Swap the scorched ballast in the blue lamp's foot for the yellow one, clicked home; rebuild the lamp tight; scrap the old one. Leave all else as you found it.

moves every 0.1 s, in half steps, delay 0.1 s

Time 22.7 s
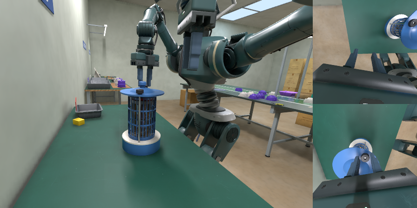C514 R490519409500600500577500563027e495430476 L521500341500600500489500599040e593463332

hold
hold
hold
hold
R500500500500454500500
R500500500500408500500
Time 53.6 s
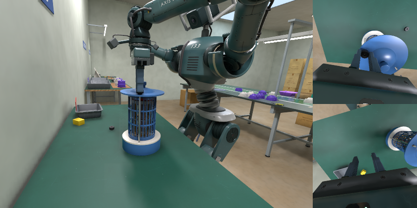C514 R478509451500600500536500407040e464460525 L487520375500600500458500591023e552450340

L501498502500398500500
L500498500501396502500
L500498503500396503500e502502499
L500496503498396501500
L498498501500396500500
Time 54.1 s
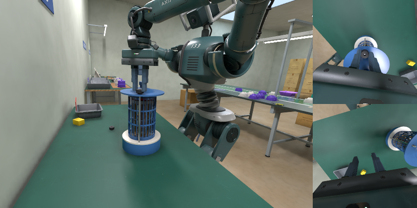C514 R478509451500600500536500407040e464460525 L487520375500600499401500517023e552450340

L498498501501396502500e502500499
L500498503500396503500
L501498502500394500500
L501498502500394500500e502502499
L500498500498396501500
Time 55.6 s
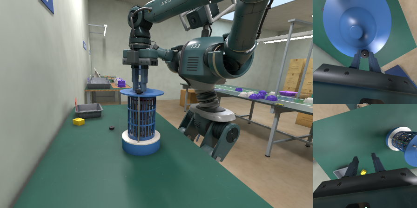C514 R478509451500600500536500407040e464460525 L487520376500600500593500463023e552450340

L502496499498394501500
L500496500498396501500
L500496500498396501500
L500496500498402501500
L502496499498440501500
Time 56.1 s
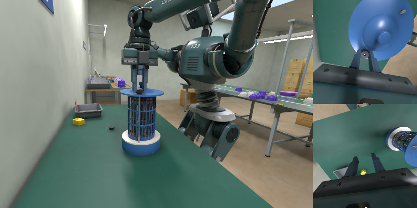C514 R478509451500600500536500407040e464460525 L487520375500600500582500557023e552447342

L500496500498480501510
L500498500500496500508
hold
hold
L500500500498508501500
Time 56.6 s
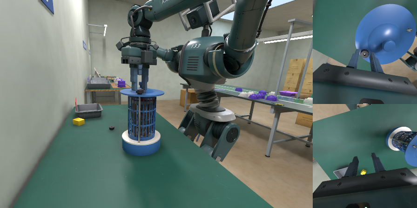C514 R478509451500600500536500407040e464460525 L487519375500600500571500571031e552447342

L501500502500544500500
L501500502500584500500
L500500500500600500500e498516491
L500500500500606500500
L499500498500606500500
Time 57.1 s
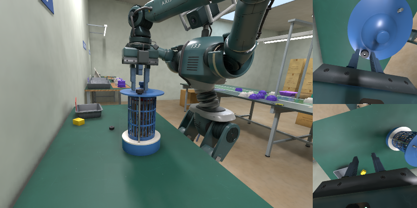C514 R478509451500600500536500407040e464460525 L487519375500600500598500517031e552451340

L500500500499606498500e498514494
L500500500499602498500
L500500500500606500500e499512496
L500500500502604499500
L500500500500604500500
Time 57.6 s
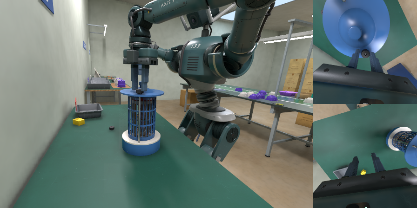C514 R478509451500600500536500407040e464460525 L487519375500600500568500427031e551455338

L500500500500604500500e499512496
L500500500499606498500
L500498500499606498500
L500500500500604500500e499510496
L500500500500604500500
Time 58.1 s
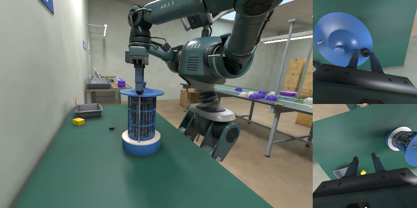C514 R478509451500600500536500407040e464460525 L487519375500600499478499403031e551459337

L500500500500604500500
L500502500502604499500e499510498
L500500500500604500500
L500498500500604500500
L500500500499606498500e496508498
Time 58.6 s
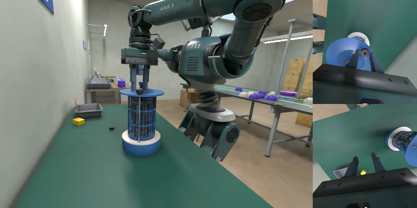C514 R478509451500600500536500407040e464461525 L487519375500600500407500464031e551462336

L499500498499606498500
L500500500500604500500
L500500500500604500500e500508497
L500502500500606500500
L498500501500604500500
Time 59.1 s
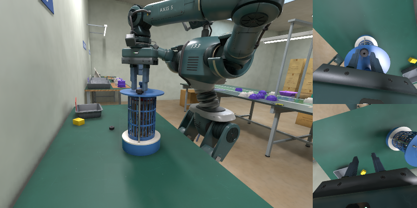C514 R478509451500600500536500407040e464460525 L487519375500600500418500558031e550464335

L500500500500606500500e499508498
L500500500500604500500
L500500500500596500500e502502499
L500500500500562500500
L500498500500522500500
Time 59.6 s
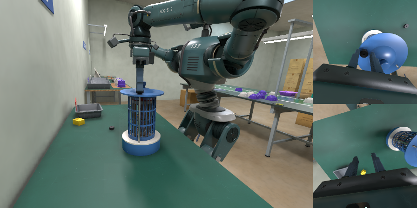C514 R478509451500600500536500407040e464460525 L487519375500600500496500600031e550466335

hold
L500500500500500500469
hold
hold
hold
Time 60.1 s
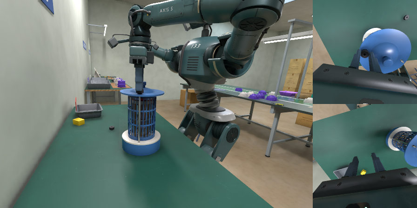C514 R478509451500600500536500407040e464460525 L487519375500600500501500600024e550466335

hold
hold
L500500503500456500500
L500500503500412500500
L501500504500396500500e500490503
L501500504500396500500
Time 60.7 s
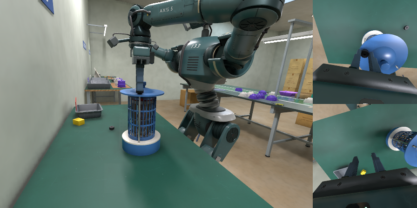C514 R478509451500600500536500407040e464460525 L487519375500600499461501592023e550465335

L499500506501394502500
L499502506501394502500e500492503
L498502504501396502500
L498502504501396502500e503488503
L499502506501396502500
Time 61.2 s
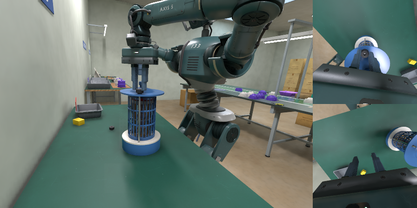C514 R478509451500600500536500407040e464460525 L487519375500600499402500520023e550463335

L499502506501394502500
L499502506501394502500e501486504
L499502506501394502500
L499502506500394503500
L498502504498394501500
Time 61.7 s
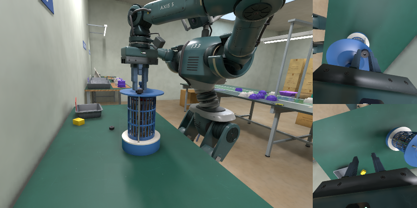C514 R478509451500600500536500407040e464460525 L487519375500600500428500430023e551460336

L498502504500394500500e501484504
L498502504500394503500
L498502504500394503500
L498502504500394500500e502484506
L498500504500396500500
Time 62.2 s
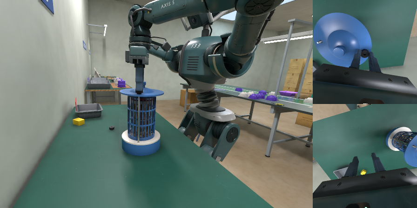C514 R479509451500600500536500407040e464460525 L487519375500600500518500402023e551456337

L500500503500396500500
L498502501500394500500
L498502501498396501500e501482507
L500502500498396501500
L500502500500396500500
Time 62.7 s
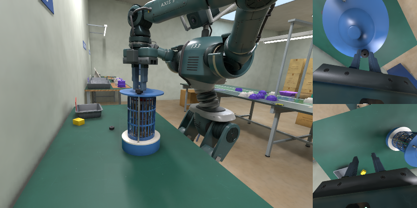C514 R478509451500600500536500407040e464460525 L487519375500600500591500459023e551453339

L500502500500396500500e502482509
L501502502500394500500
L503502500500396500500
L503502500500404500500e503482507
L503502500500440500500
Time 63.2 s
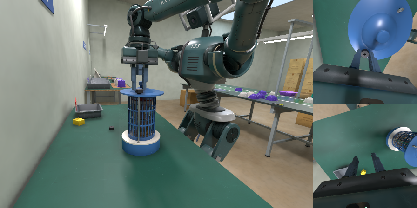C514 R478509451500600500536500407040e464460525 L486519375500600500586500552023e552448341

L503502500500478500510
L503502500500496500508
hold
hold
L500498500498508501500
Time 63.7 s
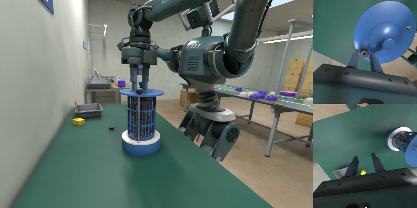C514 R478509451500600500536500407040e464460525 L487519375500600500575500567031e552447341

L500498500500544500500
L500500500500584500500
L500502500500600500500e499516493
L500500500500604500500
L500498500500606500500
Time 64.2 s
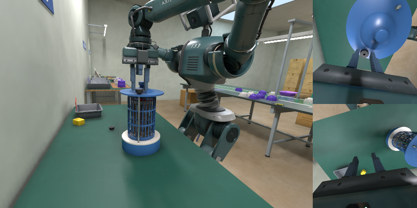C514 R478509451500600500536500407040e464461525 L487519375500600500599500512031e552451340

L500500500499604498500e498514494
L500502500499604498500
L498500501502604499500e496512495
L500500500502604499500
L500500500500604500500
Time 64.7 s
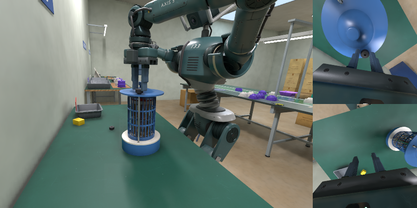C514 R478509451500600500536500407040e464460525 L487519375500600500565500424031e551455338

L500500500500604500500e497512497
L500500500499606498500
L500500500500604500500
L500500500500602500500e499510496
L500500500500606500500
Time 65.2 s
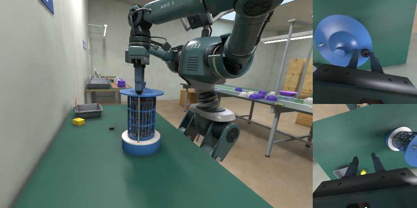C514 R478509451500600500536500407040e464460525 L487519375500600500473500404031e551459336

L500500500500606500500e497506500
L500502500499606498500
L500500500500604500500
L500500500500606500500
L500500500500604500500e499506498
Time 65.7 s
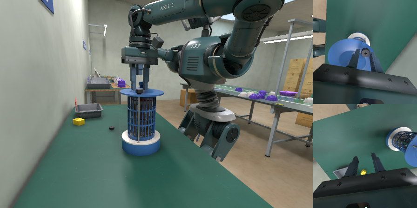C514 R478509451500600500536500407040e464460525 L487519375500600500405500470031e551462335

L498500501499604498500
L498498501500604500500
L500500500500606500500e499508498
L502502499500604500500
L500500500500604500500
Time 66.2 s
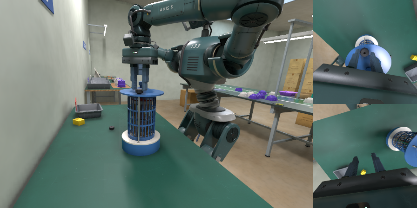C514 R478509451500600500536500407040e464460525 L487519375500600500422500562031e550464335

L500500500500606500500e499508498
L500500500499604498500
L500500500499596498500
L500500500500562500500
hold
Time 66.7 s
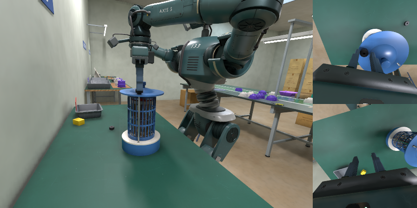C514 R478509451500600500536500407040e464460525 L487519375500600499502501600031e549467335

hold
L500500500500500500469
hold
hold
hold
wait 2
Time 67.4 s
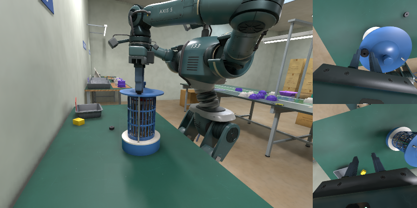C514 R478509451500600500536500407040e464460524 L487519375500600499506501600024e550467334

hold
hold
L500500503500456500500e500490503
L499500506501412502500
L499500506501394502500
L499500506501396502500e498490504
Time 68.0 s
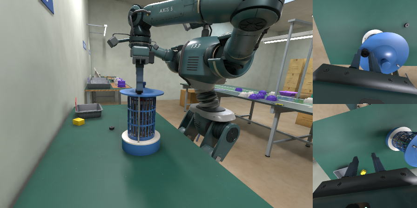C514 R478509451500600500536500407040e464460525 L487519375500600499465501594023e550466335

L499500506501396502500
L499500506501394502500e501486504
L499500506501396502500
L498500504501394502500
L498500504501394502500e498490504
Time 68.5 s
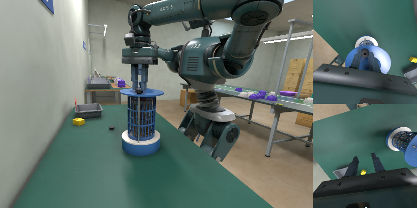C514 R478509451500600500536500407040e464461525 L487519375500600499403501525023e550463336

L498500504501392502500
L498500504501394502500e501486504
L498500504500396503500
L498500504500394503500
L498500504500392503500e501488504
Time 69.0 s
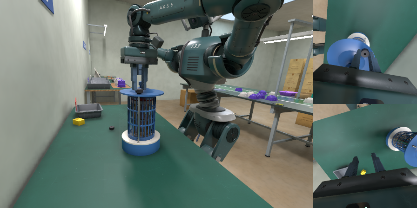C514 R478509451500600500536500407040e464460525 L487519375500600499426500433023e550460336

L498500504500394503500
L498500504500394503500e502484506
L498500501500394500500
L498500501500394500500
L500500503498394501500e502482506
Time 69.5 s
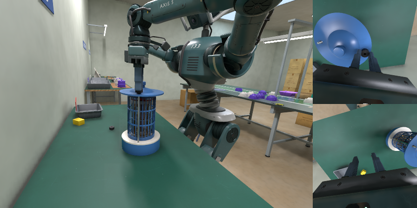C514 R478509451500600500536500407040e464461525 L486519375500600500514500401023e551457337

L500500503498394501500
L500500503498394501500
L501500502500394500500e502484506
L501500502500396500500
L501500502500394500500
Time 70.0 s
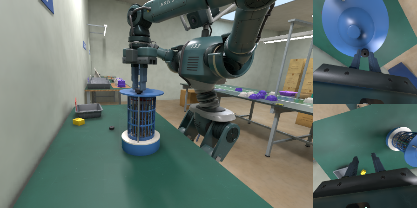C514 R478509451500600500536500407040e464460525 L486519375500600500590500457023e551453339

L501500502500394500500e502482509
L503500503500394500500
L503500503498394501500
L503500503500404500500e502482509
L501502502500438500500
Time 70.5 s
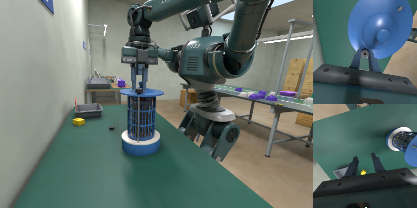C514 R478509451500600500536500407040e464460525 L486519375500600500586500551023e552448341

L501500502500476500510
L501500502500496500508
hold
L500500500
L500500500500508500500
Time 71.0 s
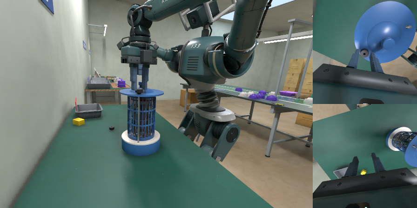C514 R478509451500600500536500407040e464460525 L487519375500600500575500566031e552448341

L500500500500544500500
L500500500500584500500
L500500500500602500500e499516493
L500502500500604500500
L500500500500604500500e499514493
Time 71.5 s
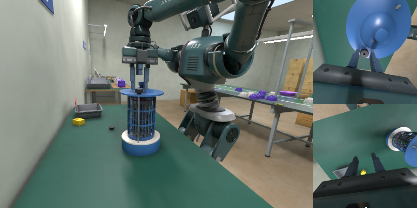C514 R478509451500600500536500407040e464461525 L487519375500600499600500510031e552451340

L500500500500604500500
L500500500500604500500
L500500500500604497500e496512495
L500500500499604498500
L498500501500606500500
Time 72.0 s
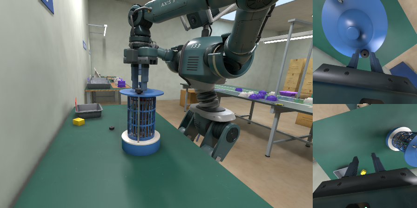C514 R478509451500600500536500407040e464460525 L487519375500600500564500423031e551455338

L500500500500604500500e499512496
L500500500500604500500
L500500500500606500500
L500500500499604498500e497510497
L500500500499604498500
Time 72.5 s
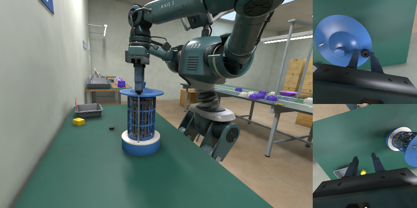C514 R478509451500600500536500407040e464460525 L487519375499600500472500404031e551459336

L498500501500606500500e497508500
L500500500502604499500
L500500500500604500500
L500500500500604500500e496510498
L500500500500606500500
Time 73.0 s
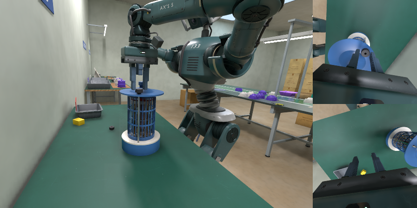C514 R478509451500600500536500407040e464460525 L487519375500600500405500470031e550462336

L498500501500604500500e497506500
L500500500499606498500
L500500500499606498500
L500500500500604500500e499506498
L500500500500604500500
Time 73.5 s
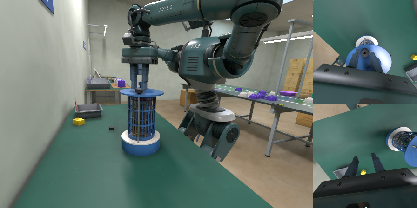C514 R478509451500600500536500407040e464460525 L487519375500600500423501563031e550465335

L500500500500604500500
L500500500500606500500e499508498
L500500500500598500500
L500500500500560500500
L500502500500522500500
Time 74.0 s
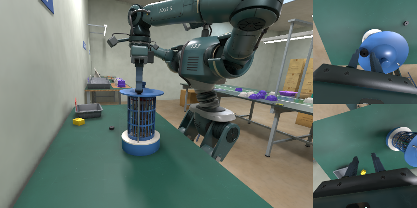C514 R478509451500600500536500407040e464460525 L487519375500600500503500600031e549467335

hold
L500500500500500500469
hold
hold
hold
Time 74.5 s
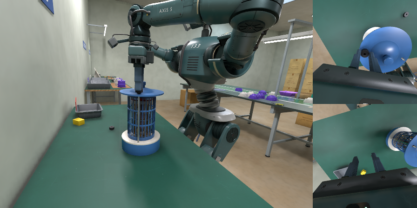C514 R478509451500600500536500407040e464460524 L487519375500600499507501600024e549467335

hold
hold
L501500504500456500500
L501500504500412500500e500488503
L501500504500394500500
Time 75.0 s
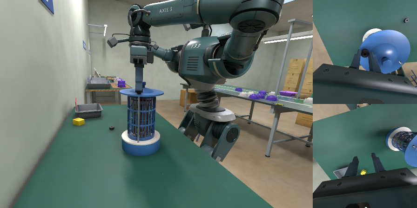C514 R478509451500600500536500407040e464460525 L487519375500600499476501597023e550466335

L499500506501394502500
L499500506501392502500e501488504
L499500506501394502500
L499500506501394502500
L498500504501394502500e500488503
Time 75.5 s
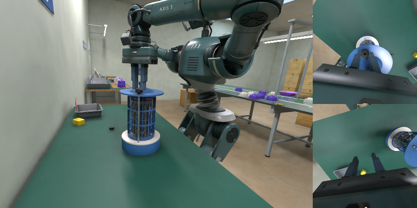C514 R478509451500600500536500407040e464461525 L487519375500600499406500534023e550464335

L498500504501394502500
L498500504501394502500
L498500504501394502500e503488503
L498500504501394502500
L499500506500394503500
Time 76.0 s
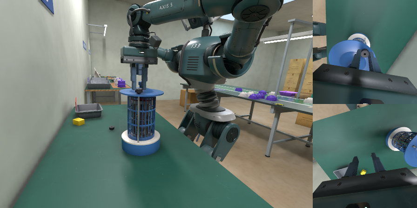C514 R478509451500600500536500407040e464460525 L486519375501600500419500441023e550460336

L500500503500392503500e504486505
L500500503501394502500
L500500503501394502500
L500500503498394501500e501486504
L500500503498394501500
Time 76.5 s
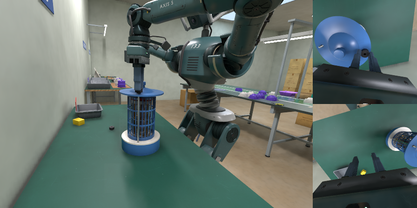C514 R478509451500600500536500407040e464460525 L486519375500600500504500400023e551457337

L500500503498392501500e502482506
L500500503500394500500
L500500503500394500500
L501500502500396500500e503482507
L501500502500394500500
